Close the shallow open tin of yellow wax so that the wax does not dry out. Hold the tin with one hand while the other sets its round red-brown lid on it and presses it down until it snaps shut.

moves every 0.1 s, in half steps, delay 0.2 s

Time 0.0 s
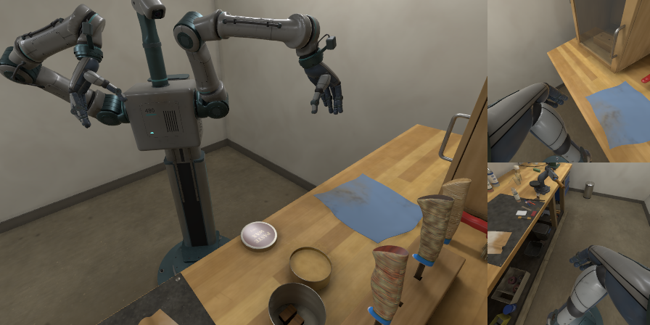C530 R406550413554582480421540453093t515490622i521603619m504605623r487605619l472601598e324527465 L558562428496592462421474445093t515510622i521397619m504395623r487394619l472398598e462511471

hold
Lt500502500i500498499m500499500
Lt500509498i500490495m500494497r500497499l500499500
Lt498518493i500480488m500485491r500491495l499494496
Lt500522487i500476482m500479485r500480487l499489492
Lt502518486i500484486m500481485r500480485l498484485
Lt500510489i500493492m500490490r500485488l498485485
Lt500504495i500497496m500494494r500495494
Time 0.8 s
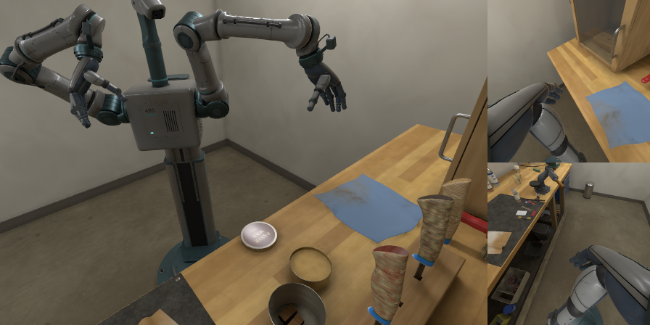C530 R406550413554582480421540453093t515490622i521603619m504605623r487605619l472601598e324527465 L558562428496592462421474445093t515533611i521372603m504374609r487376608l470388590e462511471

Lt499501498r500495495
Ll499497495
Rt500498500i500502499 Lm500499499
Rt500491498i500510495m500506497r500503499
Rt500482493i500518489m500516491r500511494l499506496
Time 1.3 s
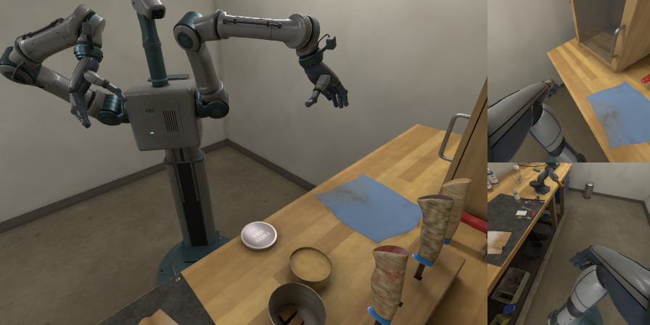C530 R406550413554582480421540453093t515490622i521604619m504605623r487605619l472601598e324527465 L558562428496592462421474445093t515537605i521369599m504368603r487368600l468377577e462511471

Rt500478486i500521485m500522485r500518489l498513490
Rt499482487i500517485m500520484r500524482l497519482
Ri500510490r500517485l497517482
Rt500496495m500506494
Rt501498497
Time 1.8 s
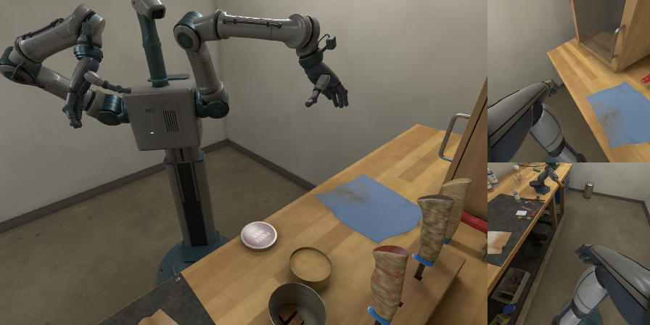C530 R406550413554582480421540453093t514464608i521630600m504631605r487631601l468622580e324527465 L558562428496592462421474445093t515537605i521369599m504368603r487367600l468376576e462511471

Rt501500498i500498501m500499501r500498501l501499501 Lt500499500i500502502m500501501r500503502l500501502
R502502498498500500500t500509506i500487511m500487511r500487511l504491511 L504506486496504501500t500491507i500513511m500512511r500513511l503509512
R507508495496498499500t500511509l503491511 L507514463490510503500t500489510r500513511
R514512490494496501500t500512509i500488510m500487510r500488510l502492509 L512522441481516504500t500488509i500513510m500512510r500512510l503510511
R516514486492496501500t500510506i500494504m500494504l501492508 L516528426475520503500t500490505i500506504r500506504l501505505
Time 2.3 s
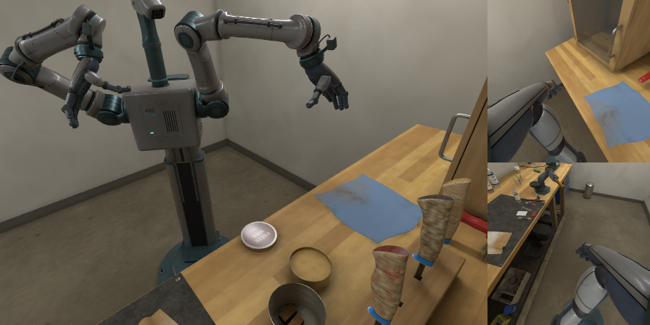C530 R407551412554582479422539451093t515471612i521619609m504621613r487621609l471616587e324527464 L559564422492590458418470451093t515528613i521381609m504378613r487379610l471384587e464510471

R520518485490494501500t500504502i500494504m500494504r500495504l501496504 L517530418473522502500t500496502i500505504m500506504r500506504l501505504
R523520483488494498500m500496503r500495503l500496503 L513532417471522502500i500504503l500503503
R523522481488494498500t500500499 L511532419470522500500t500500499i500503502m500503502
R525526479486492500500t500502500r500498501 L509532418468522498500t500499500
R527526477484492500500t500504501 L507532420468520496500t500497501
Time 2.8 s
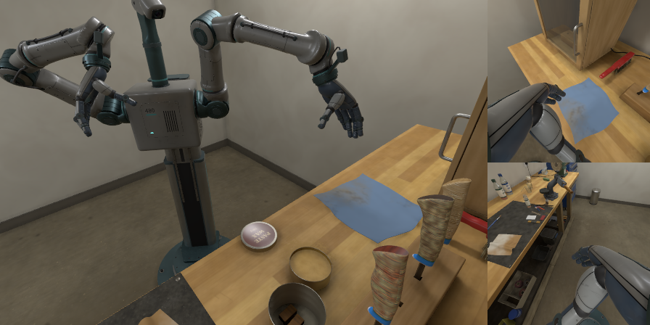C530 R413556408555579474425534443093t515478616i521612614m504613619r487613615l471609593e325528461 L563572400480577439411460478093t515522616i521388614m504386618r487386615l472390593e478510472

R527526477484492500500t500503501i500498501m500499500 L504532424469520494500t500496502i500503501m500502501
R527526477486494500500t500507503i500495502m500497501 L500532425469518494500t500498500i500499500m500501500
R527528477486494500500t500501501i500499500m500499500 L498534427467516491500t500499500i500499500
R527526477484492500500i500502499m500501499l500500501 L495534433467514487500m500499500
R527528477484492500500m500502499 L489534434468514485500m500499500
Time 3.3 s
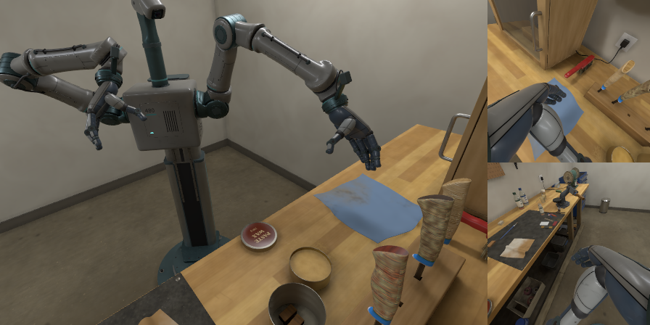C530 R421563401557575467429524434093t515484618i521609615m504612619r487613615l471609593e328530456 L564580378473559424407464505093t515518617i521388614m504387618r487386615l472390593e495513475

R527526477486492500500m500501500 L482532437468510483500
R528526476486492500500 L476530440470506480500
R528528476484492500500 L469528443473502476500
R527528477484492498500 L463526446476498472500
R525526477484494498500 L456520452480492471500
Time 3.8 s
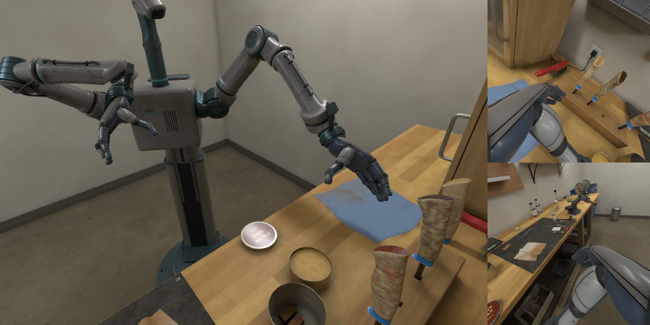C530 R428570395560570461435515426093t515483618i521611614m504613619r487613615l471609593e332532450 L559588363475544414403483519093t515518617i521388614m504386618r487386615l471390593e520526481

R525526477484494500500 L449516457486486470500
R525528477484492500500 L447514458496484469500
R526528475486492500500 L445510460508482473500
R526526475486492500500 L449506463517482476500
R527526477484492498500 L455504463523484479500
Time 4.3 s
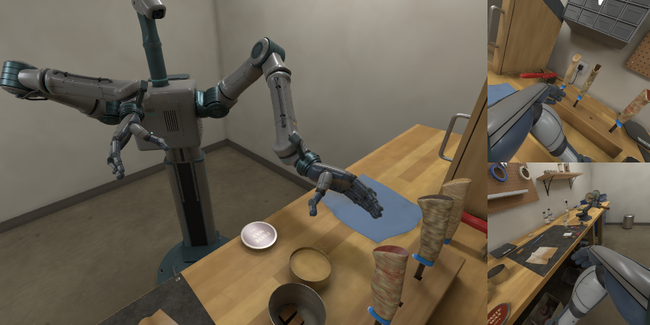C530 R436577389563564456440504420093t515482618i521611614m504613619r487613615l471609593e337534445 L547592351498542409401511508093t515518617i521388614m504386618r487386615l471390593e514529466

R527526479484492498500 L460502466528490486500
R527526477484494500500 L466500467534496490500
R527526477486494500500 L472500472535504495500
R525524479486494500500 L477502477534512499500
R523520481486494498500e517520480 L480504483532516500500
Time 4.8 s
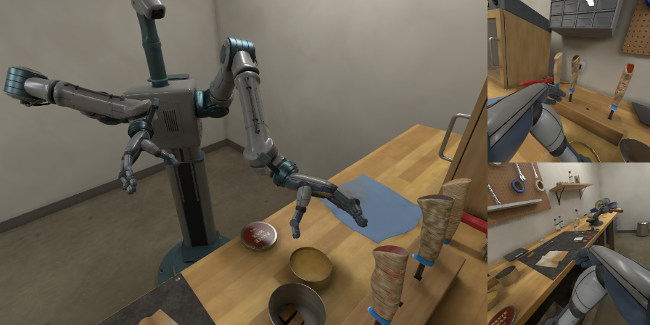C530 R444585382566558452446493416093t515482618i521611614m504613619r487613615l471609593e344537439 L537593342510565425403522506093t515518617i521388614m504386618r487386615l471390593e494527453

R523522483488494498500 L484506488530522502500
R519518482490494501500 L487506492526526504500
R518516484490494501500 L488508496522526505500
R516516488492496499500 L492508501518526504500
R514514490492496499500 L494506503516526504500
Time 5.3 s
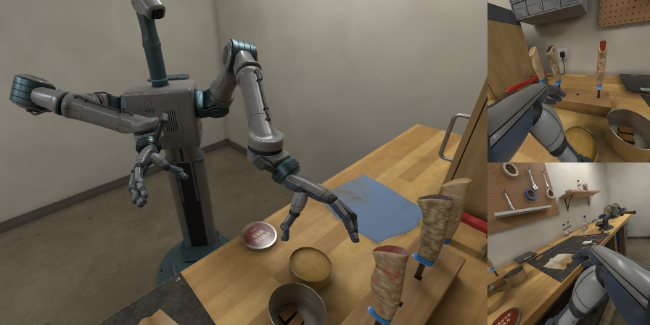C530 R450590377569552450451483414093t515482618i521611614m504613619r487613615l471609593e349542435 L532596339495582443406515531093t515518617i521388614m504386618r487386615l471390593e499529454

R511510491 L494504503512520504500
R509508493496498499500 L495504503508516503500
R505506495496498499500 L495504503506510503500
R503504496 L498504502504506503500
hold
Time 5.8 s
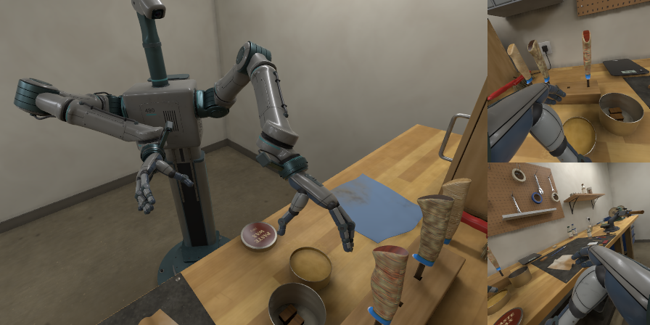C530 R453593375571549449453479414093t515482618i521611614m504613619r487613615l471609593e352544433 L530597340482587454413508548093t515518617i521388614m504386618r487386615l471390593e508532457

L500500500
hold
hold
L500504498
L497520492
L496540485
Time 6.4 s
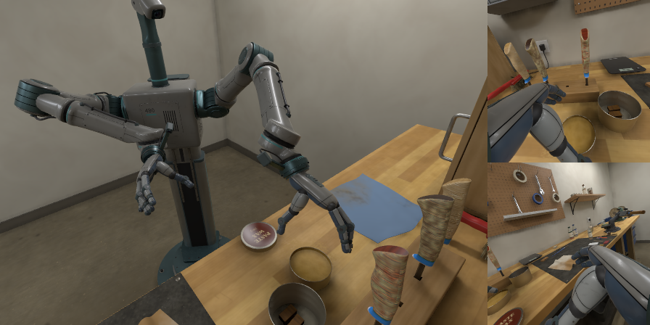C530 R453593375571549449453479414093t515482618i521611614m504613619r487613615l471609593e352544433 L530599340482587455413507549093t515518617i521388614m504386618r487386615l471390593e509533457

L496552483
L498558488
L499548496
L500534500
L500518500
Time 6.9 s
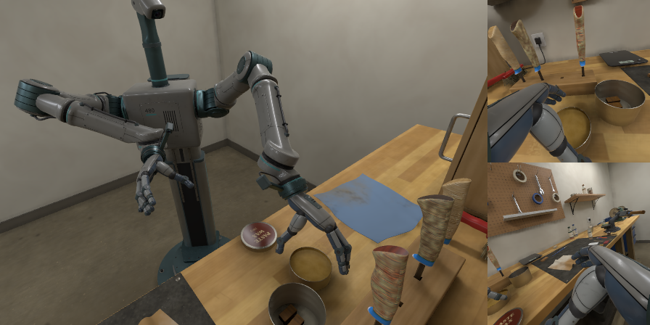C530 R453593375571549449453479414093t515482618i521611614m504613619r487613615l471609593e352544433 L529611337482587455413507549093t515518617i521388614m504386618r487386615l471390593e507538451

L500506500
hold
hold
Lt500497502i500507504m500506504r500506504l500505504
Lt500488505i500513506m500512505r500512505l500510507
Li500513506m500513504r500513504l500510507
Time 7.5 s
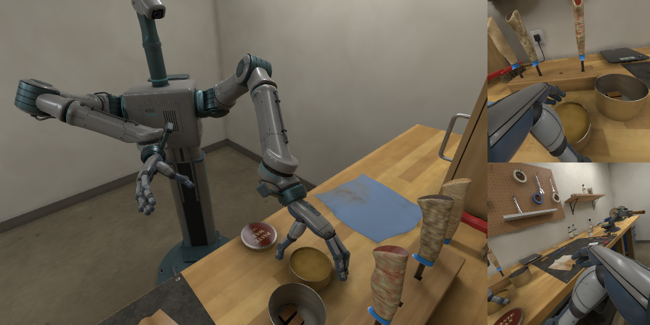C530 R453593375571549449453479414093t515482618i521611614m504613619r487613615l471609593e352544433 L529613337482587455413507549093t515518618i521389615m504387619r487387616l472391594e507539450

Li500511504m500512502r500513501l501511506
Li500507502m500513500r500512500l501509504
Lt500498500i500510502m500511500r500510500l500508504
Lt500495500i500504501m500499500r500505500l500502501
Lt500491500i500503501m500496500r500503500
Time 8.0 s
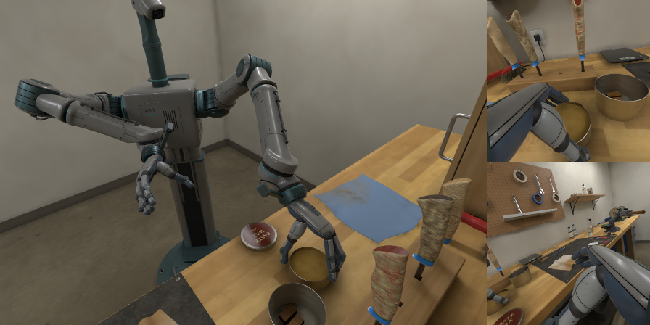C530 R453593375571549449453479414093t515482618i521611614m504613619r487613615l471609593e352544433 L529613337482587455413507549084t515506622i521406622m504408623r487408619l472407603e507539450

Lt500498501i500506501m500502500r500507500l500506502
Lt501493501i499513501m500507499
Lt501486501i499516501m500508499r500502500l500506502
Lt501480501m500506500r500501500
Lt500478501l500502501
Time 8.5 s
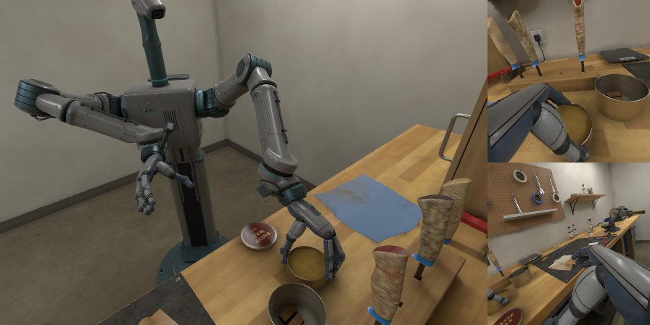C530 R453593375571549449453479414093t515482618i521611614m504613619r487613615l471609593e352544433 L529613337482587455413507549078t515505622i521412623m504410622r487413619l472414605e507539450

hold
hold
L498482500t500480501
L490464501
L465462505
L438470510
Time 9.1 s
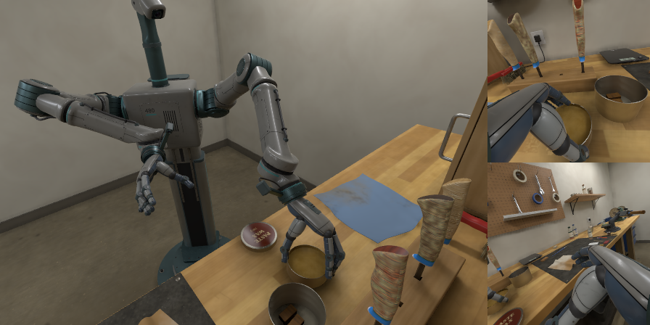C530 R453593375571549449453479414093t515482618i521611614m504613619r487613615l471609593e352544433 L528610337482587455413507549078t515504623i521412623m504410623r487413619l472416606e507538451

L426482510e457466502
L422492508
L425498506
R502500500 L421498503
L423500500
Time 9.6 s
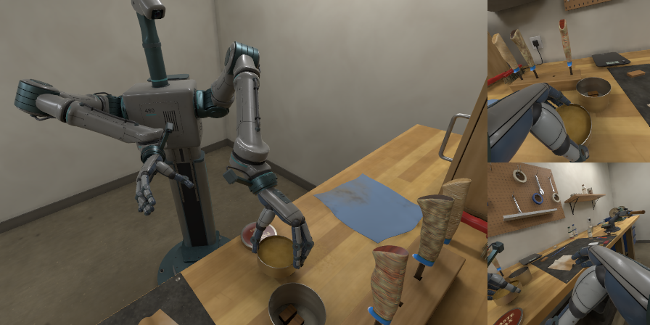C530 R453593375571549449453479414093t515482618i521611614m504613619r487613615l471609593e352544433 L507605339482587454413508549078t514504623i521412623m504410623r487413619l472416606e496529452

L422502495
L424506492
L431510490
L448520493e462506483
L466528497
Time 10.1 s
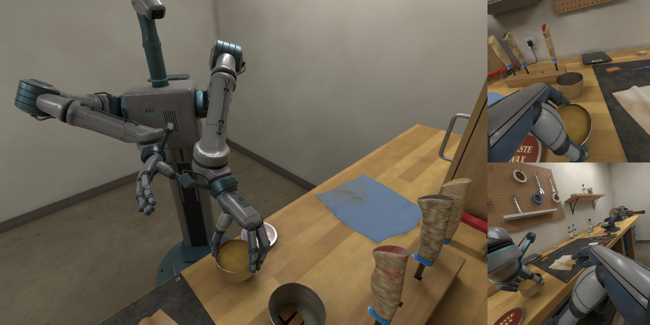C530 R453593375571549449453479414093t515482618i521611614m504613619r487613615l471609593e352544433 L488607337482587454413507549078t514504623i521412623m504410623r487413619l472416606e485529448

L482528500
L494524499
L500514500
hold
hold
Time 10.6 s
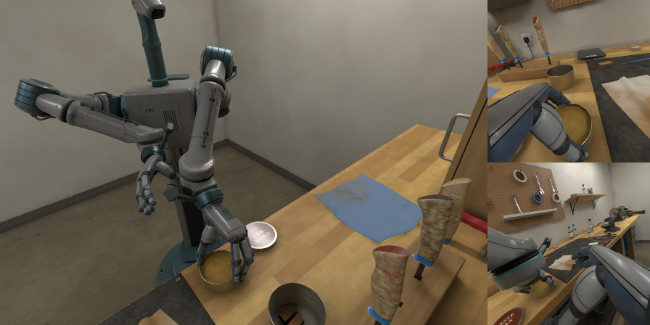C530 R453593375571549449453479414093t515482618i521611614m504613619r487613615l471609593e352544433 L483613337482587454413507549078t515504623i521411623m504410623r487413619l472416606e481531445

hold
Lt500490501i500506501m500503500
Lt499500500i500499500m500499500r500499500
Lt500502500i500498500m500498500r500498500l500498499
Lt500504499i500497499m500496500r500496500l500496499
Lt500510496i500486496m500485499r500486500l500487495
Lt501518493i500481493m500481497r500480497l500481491
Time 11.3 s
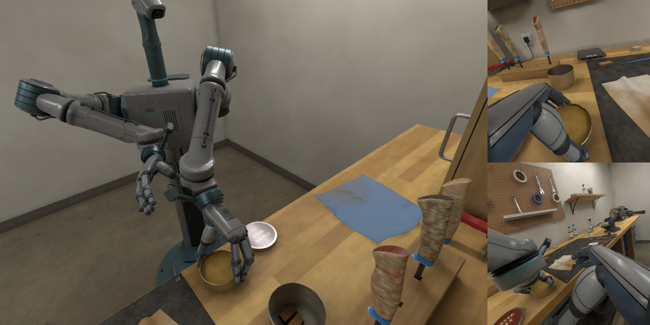C530 R453593375571549449453479414093t515482618i521611614m504613619r487613615l471609593e352544433 L483613337482587454413507549083t515506622i521408622m504407623r487411620l472414605e481531445

Lt498512495i500484493
Lt500502498i500493496r500489497
Lt501495501l500496497
Ll500497498
Lt501498501
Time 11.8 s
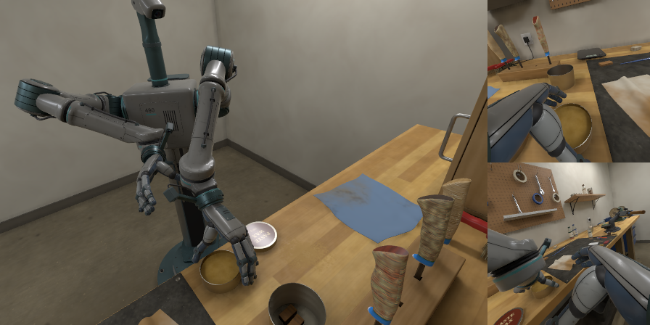C530 R453593375571549449453479414093t515482618i521611614m504613619r487613615l471609593e352544433 L483613337482587454413507549093t515518617i521390615m504389620r487389616l472395596e481531445

L500496500t499500500
L500482500t499500500
L502462500
L511448512504506499500
L528442532509512493500
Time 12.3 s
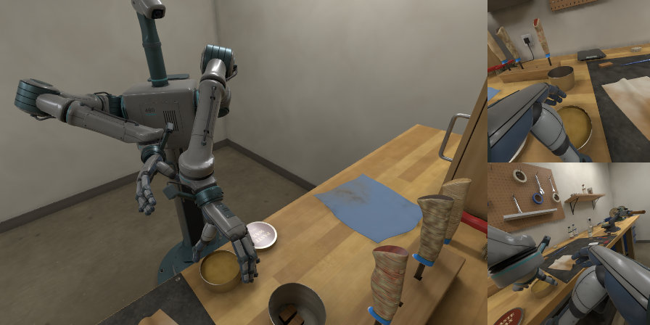C530 R453593375571549449453479414093t515482618i521611614m504613619r487613615l471609593e352544433 L483609337482587454413507549093t515516618i521390615m504389620r487388616l472393595e482529447

L544454550515518490500
L554478562520524489500
L560496565522528489500
L558502564522528489500
L549502557519524491500
